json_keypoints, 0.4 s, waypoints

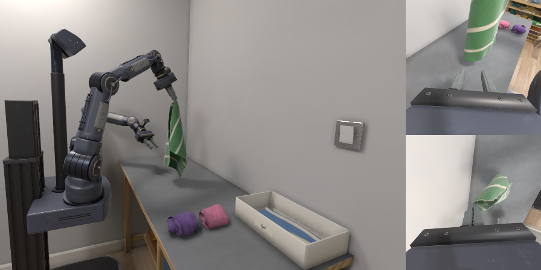R 504 -29 1245, 53 -1 -85, -83 -20 -52, 2. L 442 148 947, 40 -71 -58, -87 -49 0, 37. Base. Camera 65 -1225 1231, 46 88 -14, 89 -46 4
{"right": {"points": [440.5, -27.7, 1346.7, 513.1, -26.4, 1250.5, 494.9, -30.8, 1239.2]}, "left": {"points": [394.6, 233.2, 1016.2, 417.5, 134.1, 946.6, 467.1, 161.8, 946.6]}, "base": [0.0, 0.0, 0.000]}

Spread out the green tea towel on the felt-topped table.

{"right": {"points": [440.5, -27.7, 1346.8, 512.3, -26.6, 1250.2, 495.6, -30.6, 1239.8]}, "base": [0.0, 0.1, 0.000]}
